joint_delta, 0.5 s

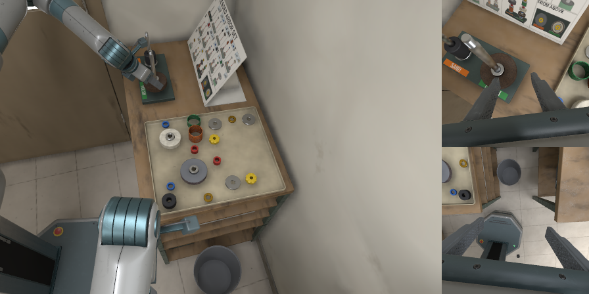R joints 99 34 -80 116 -77 100 -96, 506 -125 343, 0 0 -100, 0 -100 0, 128. L joints 76 90 -96 129 46 -75 96, 453 580 138, 34 37 -87, 74 -68 0, 65. Torso joints 777. Base. Camera 590 -252 1020, 11 51 -85, 99 -7 8

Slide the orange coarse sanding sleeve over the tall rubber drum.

R501500500501501500502500 L524272504447525374632500 B500500500
